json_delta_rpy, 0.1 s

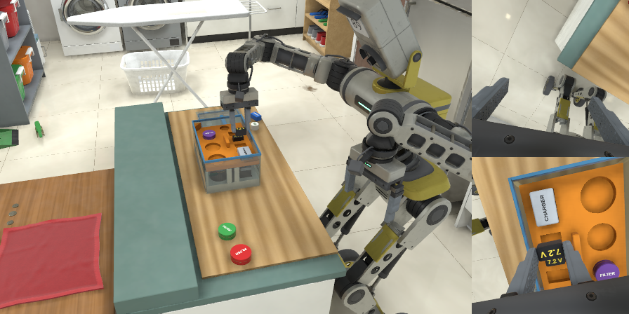R 422 -209 175, 1 12 -99, 99 -12 0, 35. L 331 318 250, 0 0 -100, 16 -99 0, 110. Base. Camera 864 890 871, -30 -77 -56, -93 37 -2

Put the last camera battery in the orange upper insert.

{"right": {"position": {"x": 0.0, "y": 0.0, "z": -9.3}, "rotation": {"roll": 0.0, "pitch": 0.0, "yaw": -0.5}, "grip": 0.20}}
